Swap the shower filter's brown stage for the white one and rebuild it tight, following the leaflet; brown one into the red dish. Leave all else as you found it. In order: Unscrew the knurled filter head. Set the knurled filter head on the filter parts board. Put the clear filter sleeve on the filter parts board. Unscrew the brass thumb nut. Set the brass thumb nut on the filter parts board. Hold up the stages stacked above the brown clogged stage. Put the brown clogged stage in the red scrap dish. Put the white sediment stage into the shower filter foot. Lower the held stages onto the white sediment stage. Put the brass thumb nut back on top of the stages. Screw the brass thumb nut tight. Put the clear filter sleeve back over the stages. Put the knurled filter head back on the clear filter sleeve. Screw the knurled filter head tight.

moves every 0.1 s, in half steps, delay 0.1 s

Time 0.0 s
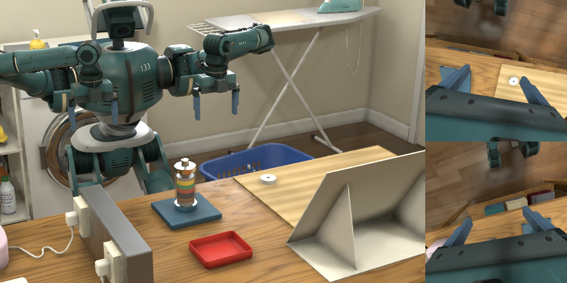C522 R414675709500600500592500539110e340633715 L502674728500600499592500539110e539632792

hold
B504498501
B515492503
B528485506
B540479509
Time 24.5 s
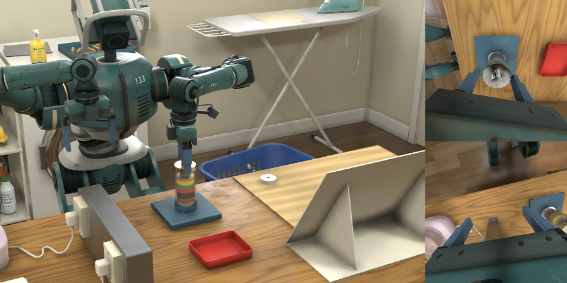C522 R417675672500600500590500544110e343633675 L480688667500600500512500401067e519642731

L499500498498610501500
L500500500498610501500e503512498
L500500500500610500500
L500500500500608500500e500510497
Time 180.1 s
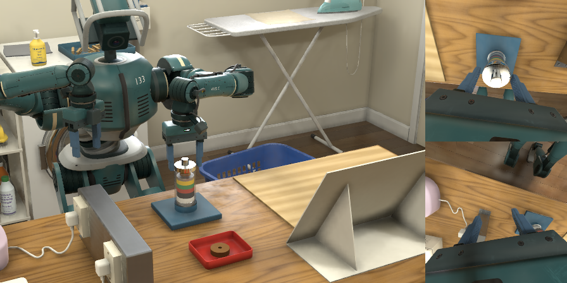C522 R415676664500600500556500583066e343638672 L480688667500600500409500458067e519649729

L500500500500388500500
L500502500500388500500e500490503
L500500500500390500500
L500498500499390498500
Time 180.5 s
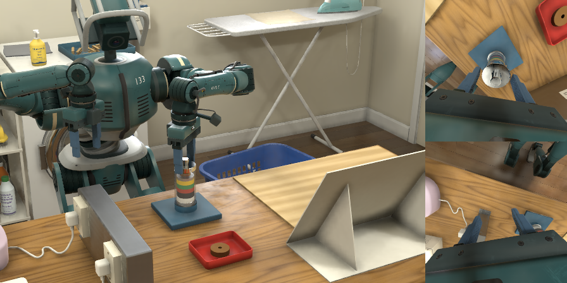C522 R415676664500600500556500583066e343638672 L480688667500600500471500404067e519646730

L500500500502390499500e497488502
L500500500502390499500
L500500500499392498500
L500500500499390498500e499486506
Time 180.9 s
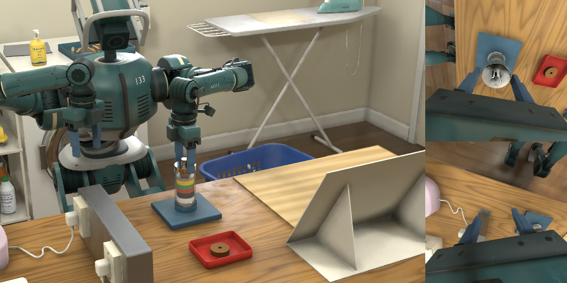C522 R415676664500600500556500583066e343638672 L480688667500600500551500414067e518644730

L500500500500390500500
L500500500500392500500e496482505
L500500500500390500500
L500498500499388498500
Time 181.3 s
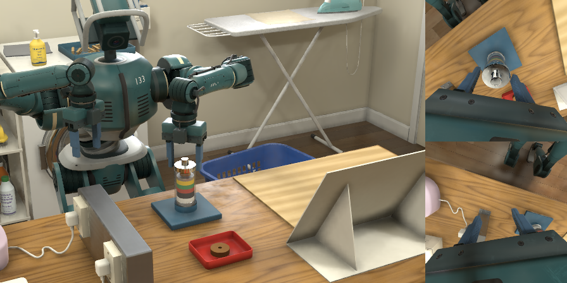C522 R415676664500600500556500583066e343638672 L480688667500600500598500479067e518641731

L500500500500390500500
L500500500500390500500e495482503
L502500499500390500500
L500500500499390498500
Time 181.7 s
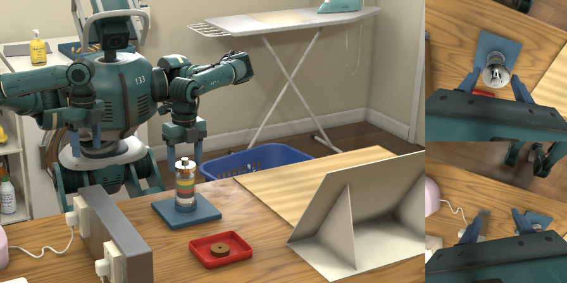C522 R415676664500600500556500583066e343638672 L480688667500600500580500559067e517638732

L500500500502390499500e492482506
L500500500500390500500
L500498500499390498500
L501500502499392498500e491480504
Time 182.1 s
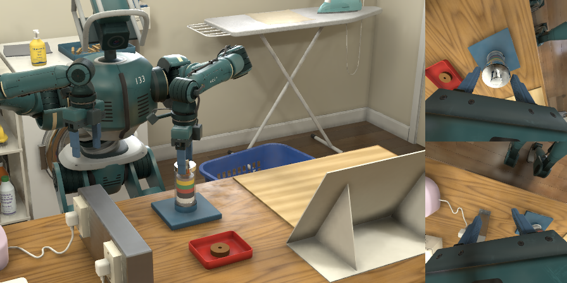C522 R415676664500600500556500583066e343638672 L480688667500600500510500600067e516634733

L500500500500400500483
L500500500500444500500
L500500500500494500500
L500500500500550500500e502504499
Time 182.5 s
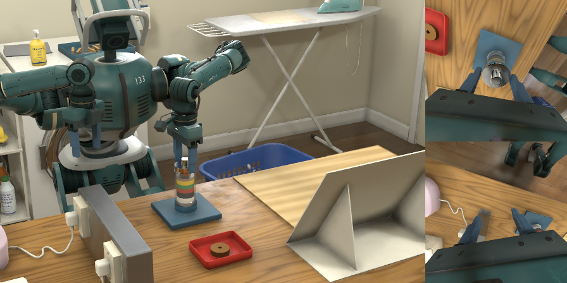C522 R415676664500600500556500583066e343638672 L480688667500600500446500584058e514631734

L500500500500590500500
L500500500501606502500
L500500500501610502490e509518496
L498500501501610502500
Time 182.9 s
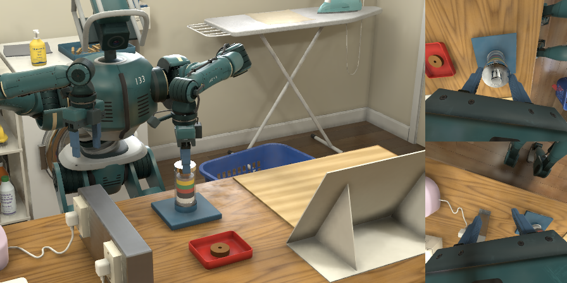C522 R415676664500600500556500583066e343638672 L480688667500600500499500600057e515634733

L498500501501608502500
L498500501501610502500e505516497
L498500501501608502500
L500500503501608502500
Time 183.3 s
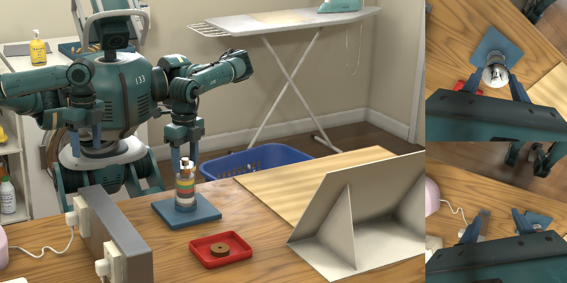C522 R415676664500600500556500583066e343638672 L480688667500600500574500568057e517637732

L500500503501608502500e505514497
L500500503501608502500
L500500503501608502500
L500500503501610502500e502512496
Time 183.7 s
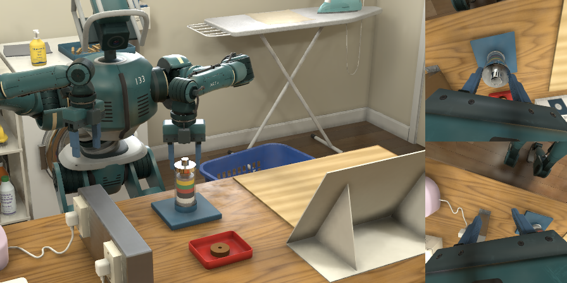C522 R415676664500600500556500583066e343638672 L480688667500600499600499493057e518641731

L501500502503610500500
L501500502503608500500
L501500502501608502500e503510498
L501500502502608503500
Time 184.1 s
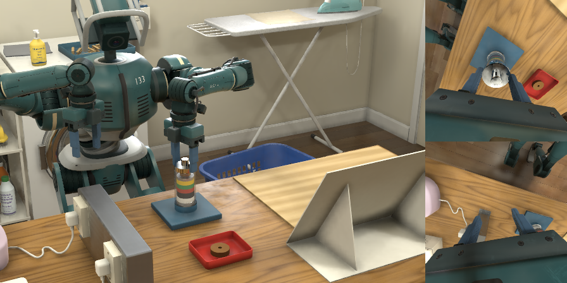C522 R415676664500600500556500583066e343638672 L480688667501600499561499421057e519644730

L501500502504608502500
L501500502503610500500e500510497
L501500502503610500500
L501500502503608500500
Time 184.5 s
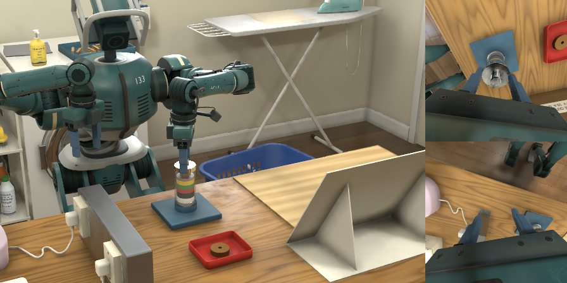C522 R415676664500600500556500583066e343638672 L480688667500600499483499401057e519646730

L501500502503610500500e498506497
L501500502502610499500
L500500500502608499500
L500500500502608499500e498506497
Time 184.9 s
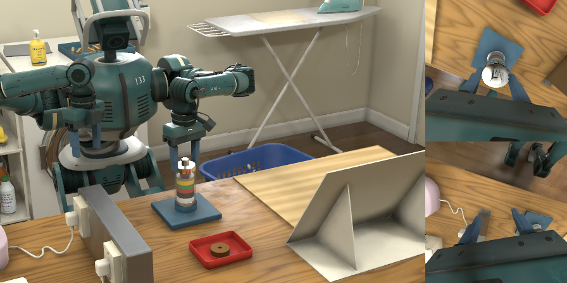C522 R415676664500600500556500583066e343638672 L480688667500600499416499445057e520648730

L500500500500602500500
L500500500500562500500
L500500500500522500500
hold
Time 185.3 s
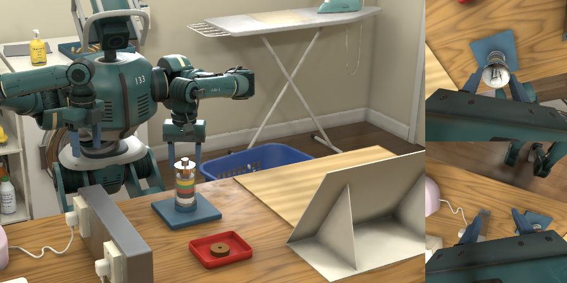C522 R415676664500600500556500583066e343638672 L480688667500600500400500510057e519650729

hold
L500500500500454500510
L500500500502406499500e497486502
L500500500502392499500
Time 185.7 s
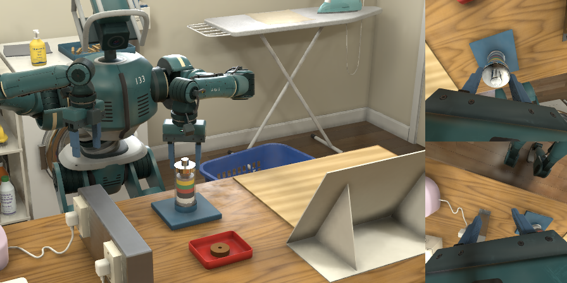C522 R415676664500600500556500583066e343638672 L480688667500600500400500498057e520650729

L499500498499390498500
L500500500499390498500
L500500500499390498500e500488503
L500500500500390500500
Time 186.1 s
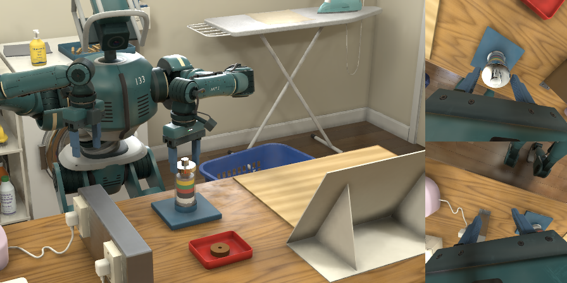C522 R415676664500600500556500583066e343638672 L480688667500600500434500425067e519648729

L500500500500390500500
L502500499502392499500e497488502
L500500500502390499500
L500500500499390498500e498484504
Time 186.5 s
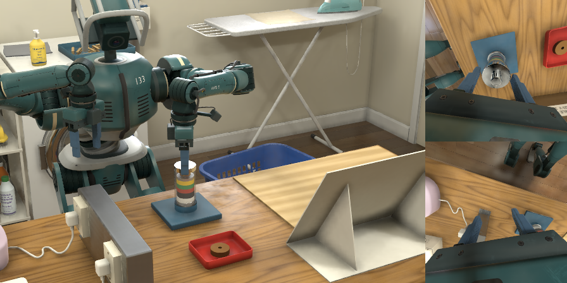C522 R415676664500600500556500583066e343638672 L480688667500600500511500401067e519646730

L500500500499392498500
L500498500500390500500
L500500500500390500500e498486504
L500500500500390500500
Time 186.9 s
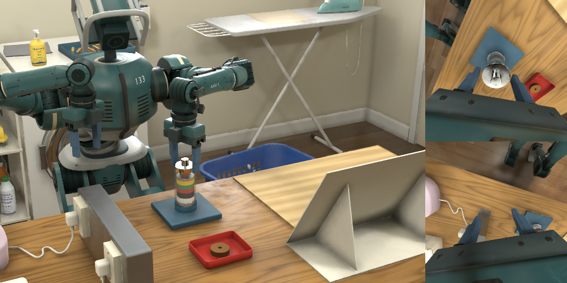C522 R415676664500600500556500583066e343638672 L480688667500600500581500442067e519643731

L500500500500392500500
L500500500502390499500e495486503
L500500500499390498500
L500500500499392498500e496482505
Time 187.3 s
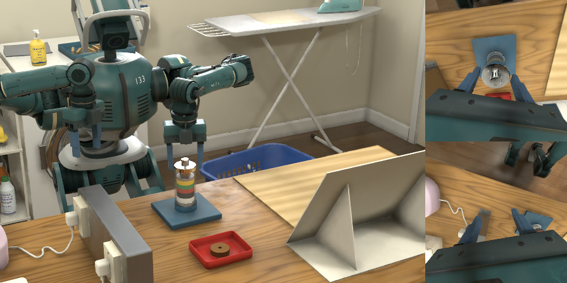C522 R415676664500600500556500583066e343638672 L480688667500600500598500522067e518640731

L501500502500388500500
L500500500500390500500
L500500500500390500500e491480504
L499500498500390500500
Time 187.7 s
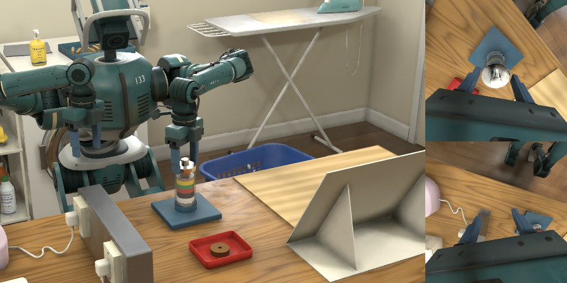C522 R415676664500600500556500583066e343638672 L480688667500600500550500587067e517637732

L500498500499390498500
L500500500499390498500e491480504
L500500500500398500483
L500500500500442500500
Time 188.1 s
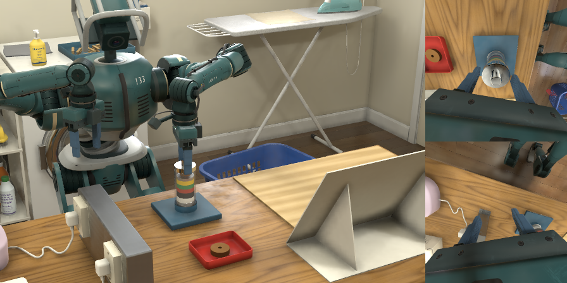C522 R415676664500600500556500583066e343638672 L480688667500600500469500595067e515632733

L500500500500496500500
L500500500500550500500
L500500500500590500500e507514495
L500500500501608502500
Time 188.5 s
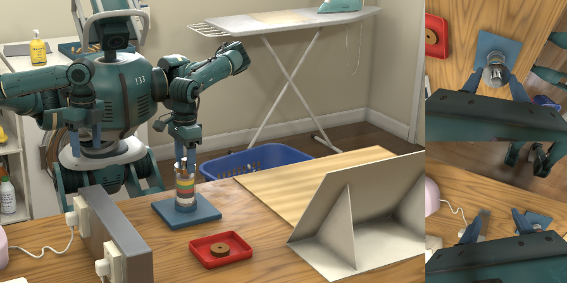C522 R415676664500600500556500583066e343638672 L480688667500600500460500592057e515632733

L500500500501608502490e507516495
L500500500501608502500
L500500500501608502500
L501500502501608502500e505514497
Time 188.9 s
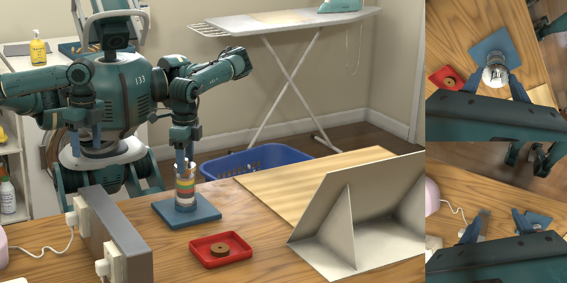C522 R415676664500600500556500583066e343638672 L480688667500600500540500591057e517636732

L500500503501610502500
L500500503500608500500
L500500503501610502500e505514497
L500500503501610502500
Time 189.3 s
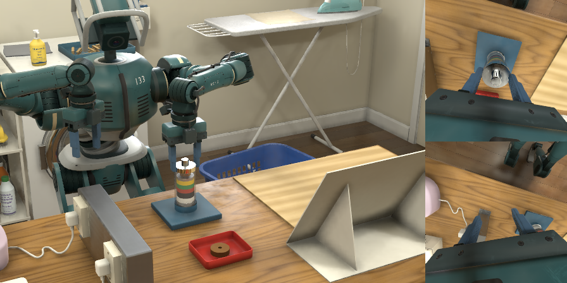C522 R415676664500600500556500583066e343638672 L480688667500600500594500533057e518640731

L501500502501608502500
L501500502501608502500e503512498
L501500502501610502500
L501500502501610502500
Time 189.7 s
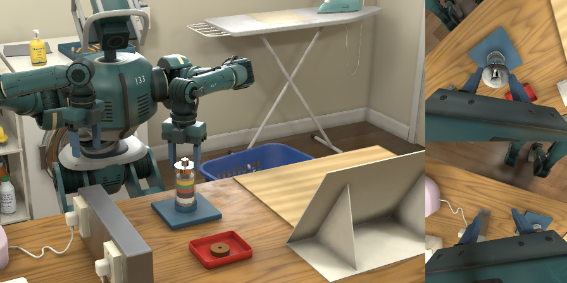C522 R415676664500600500556500583066e343638672 L480688667501600499588499453057e518642731

L501500502501610502500e503512498
L501500502503608500500
L501500502503608500500
L501500502504608502500e500510497
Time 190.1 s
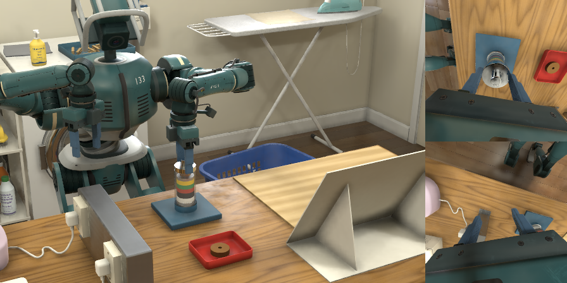C522 R415676664500600500556500583066e343638672 L480688667501600499524499403057e519645730

L501500502504608502500
L501500502503608500500
L501500502502610499500e498506497
L501500502502608499500
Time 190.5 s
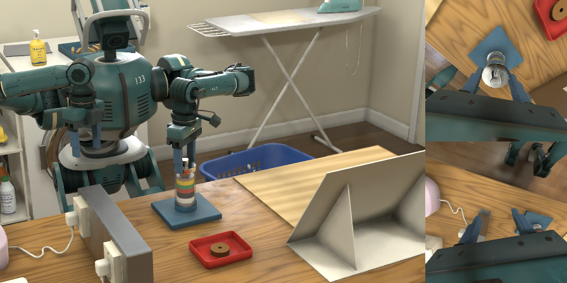C522 R415676664500600500556500583066e343638672 L480688667499600499445499416057e520648730

L501500502502608499500
L501500502502608499500e498504497
L501500502502600499500
L501500502500564500500
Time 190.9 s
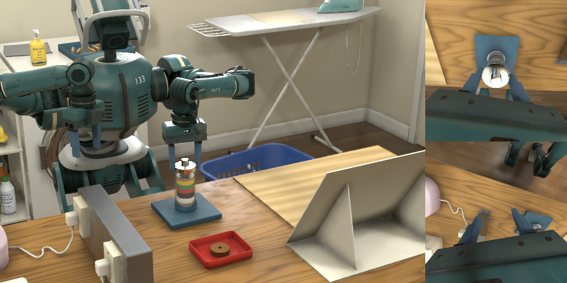C522 R415676664500600500556500583066e343638672 L480688667500600500401500483057e520650729

L500500500500522500500
hold
hold
L500500500502454499510
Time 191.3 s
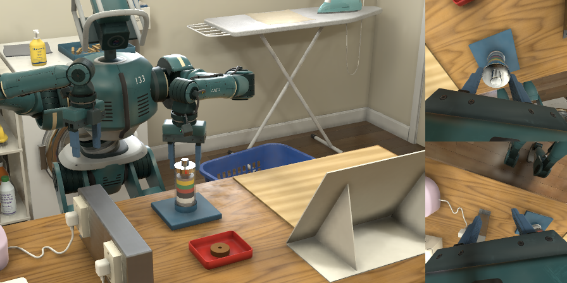C522 R415676664500600500556500583066e343638672 L480688667500600500401500512057e520650729

L500500500502408499500e500492503
L498500501499390498500
L500500500499390498500e501488504
L500500500500390500500
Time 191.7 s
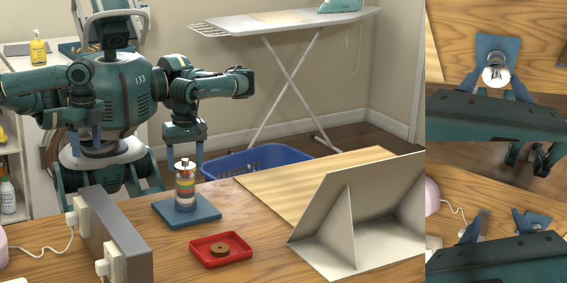C522 R415676664500600500556500583066e343638672 L480688667500600500409500458067e519649729

L500500500500390500500
L500500500500390497500e497488502
L500500500500392497500
L500498500500390500500e498484504
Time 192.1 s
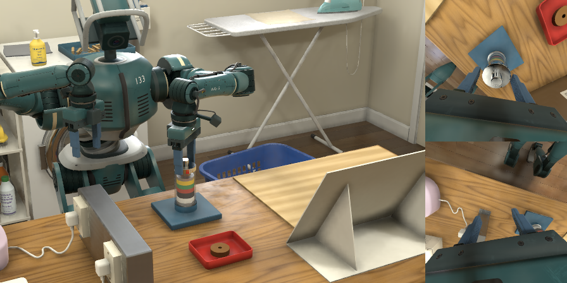C522 R415676664500600500556500583066e343638672 L480689667500600500470500405067e519647730

L500500500500390500500
L502500499500388500500
L500500500500392500500e500490503
L500500500499392498500
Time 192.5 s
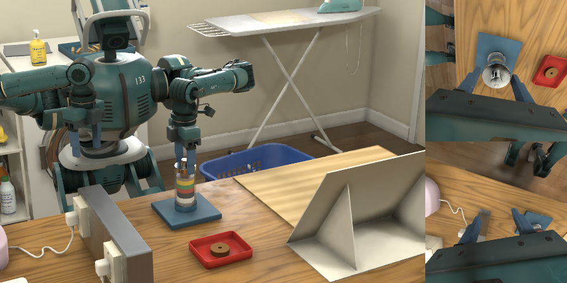C522 R415676664500600500556500583066e343638672 L480688667500600500551500414067e519645730

L500500500499390498500
L500500500500388500500e495482503
L500500500500390500500
L500498500500390500500
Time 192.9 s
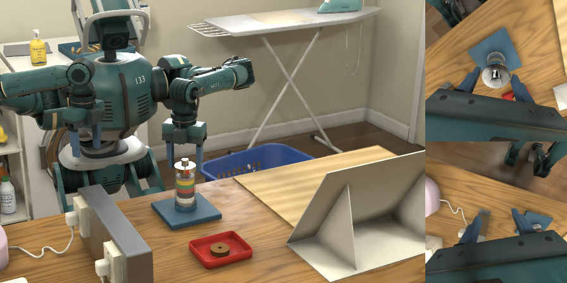C522 R415676664500600500556500583066e343638672 L480689667500600500598500480067e518642731

L500500500500390500500e497488502
L500500500502390499500
L500500500502392499500e492482503
L500500500499392498500
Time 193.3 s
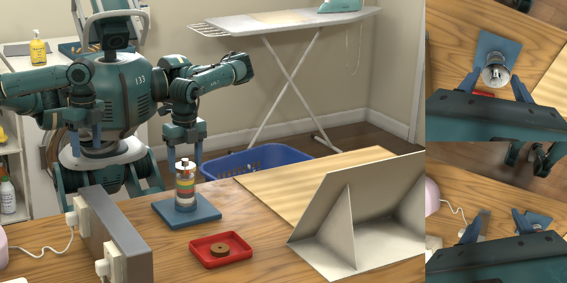C522 R415676664500600500556500583066e343638672 L480688667500600500580500560067e517639732

L500500500499390498500
L500500500500390500500e493482505
L502500499500390500500
L500498500499390498500
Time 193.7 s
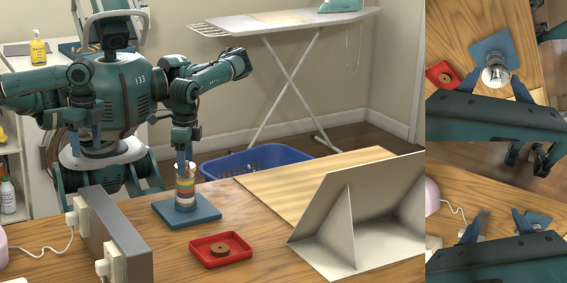C522 R415676664500600500556500583066e343638672 L480689667500600500511500599067e516635732

L500500500499398498482e491482504
L500500500500442500500
L500500500500496500500
L500500500500550500500
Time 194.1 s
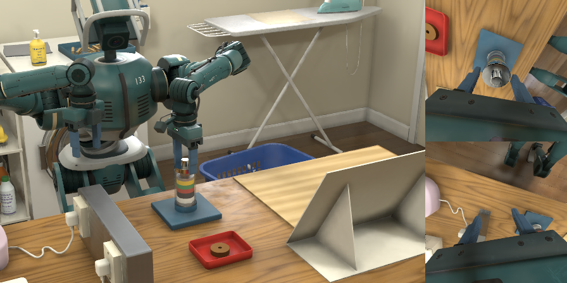C522 R415676664500600500556500583066e343638672 L480688667500600500446500584067e515632733

L500500500500588500500e508514497
L500502500501602502500
L500500500501606502500
L500500500501606502500e506514498
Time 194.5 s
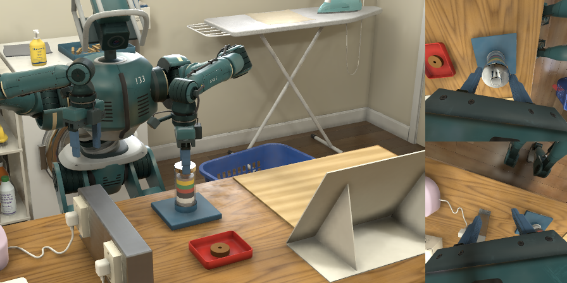C522 R415676664500600500556500583066e343638672 L480688667500600500499500600057e516635733

L500500500500606500500
L500500500500606500500
L500500500501606502490e506514498
L501500502501606502500
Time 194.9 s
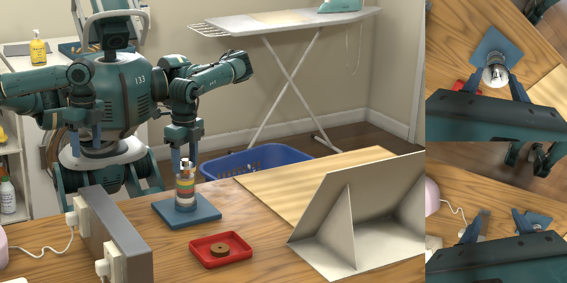C522 R415676664500600500556500583066e343638672 L480688667501600500572500570057e517638732

L501500502501608502500
L501500502501608502500e503514498
L501500502501606502500
L501500502501606502500
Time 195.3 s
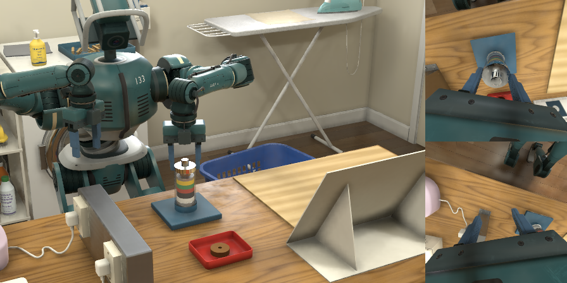C522 R415676664500600500556500583066e343638672 L480688667501600500600499496057e518641731

L501500502502606503500e503510498
L501500502502606503500
L501500502502606503500
L501500502501608502500e502512496
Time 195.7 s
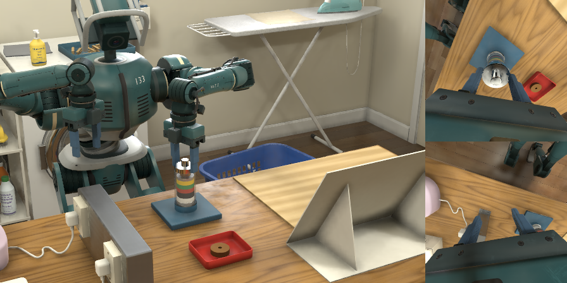C522 R415676664500600500556500583066e343638672 L480688667501600499566499425057e519644730

L501500502503606500500
L501500502503606500500
L501500502503608500500e498504497
L501500502503606500500
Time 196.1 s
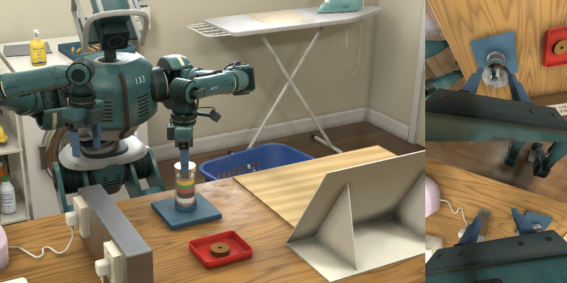C522 R415676664500600500556500583066e343638672 L480688667500600499490499400057e520647730

L501500502503606500500
L501500502502606499500
L501500502502598499500e498504497
L500500500502562499500
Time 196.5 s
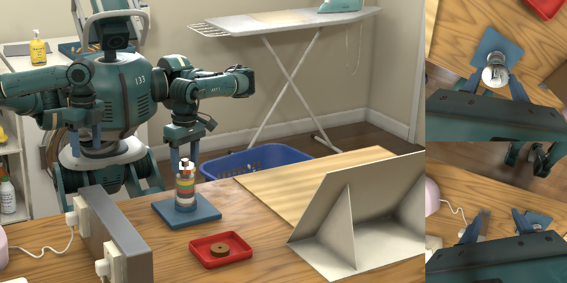C522 R415676664500600500556500583066e343638672 L480689667499600500422499438057e520649729

L500500500502524499500
hold
hold
L500500500499538498500
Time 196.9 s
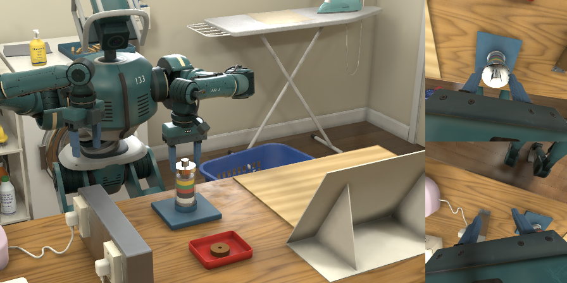C522 R415676664500600500556500583066e343638672 L480689667499600500408500460057e519649729

L500500500499570498500
L500500500500582500500
L500500503501578502500e500500500
L500500503500550500500
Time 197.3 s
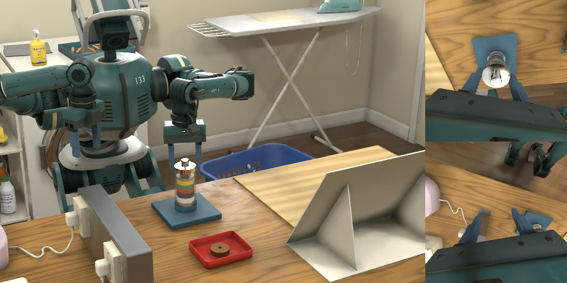C522 R415676664500600500556500583066e343638672 L480689667500600500400500498057e519651729

L500500500
hold
hold
L500500500500506500519
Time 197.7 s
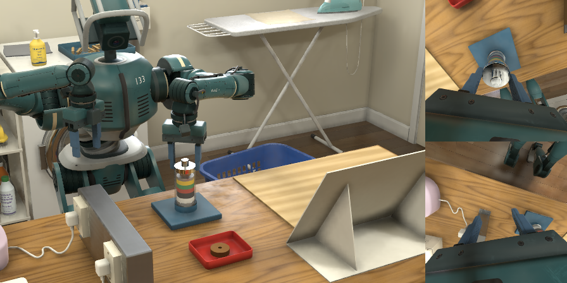C522 R415676664500600500556500583066e343638672 L480689667500600500402500518057e520650729

hold
hold
hold
L500502500500500500500
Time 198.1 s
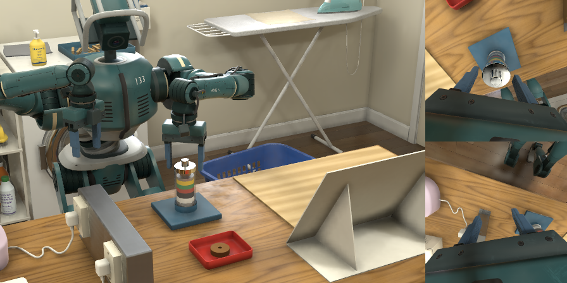C522 R415676664500600500556500583066e343638672 L480689667500600500402500520076e519650729

hold
L500500500
hold
hold
L500478500
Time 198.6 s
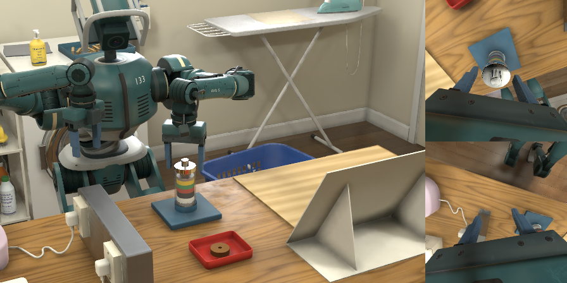C522 R415676664500600500556500583066e343638672 L480689667500600500402500520076e520650729

L500456500
L502438503
L509432513
L524444537e522462531
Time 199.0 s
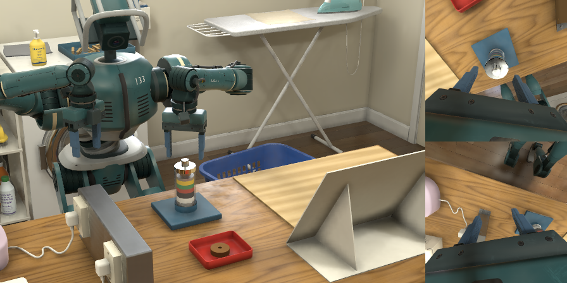C522 R415676664500600500556500583066e343638672 L480678668500600500402500520076e518647729

L538466561e547464555
L546478575e558480564
L547484580e558496564
L547486580e553490571
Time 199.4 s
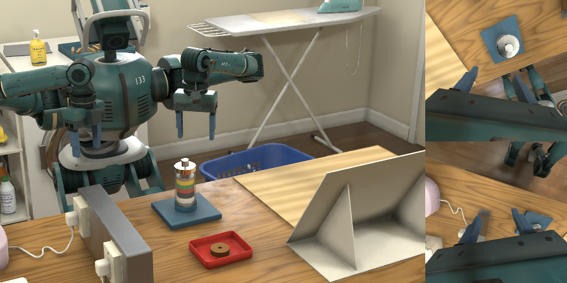C522 R415676664500600500556500583066e343638672 L489671681500600499402500520076e526640739

L544488576e545484574
L536490561e534490562
L523494540
L512498521
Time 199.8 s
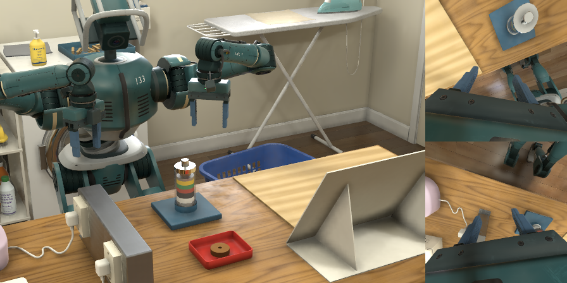C522 R415676664500600500556500583066e343638672 L497669696500600499402500520076e537638754

L505500507
hold
hold
hold
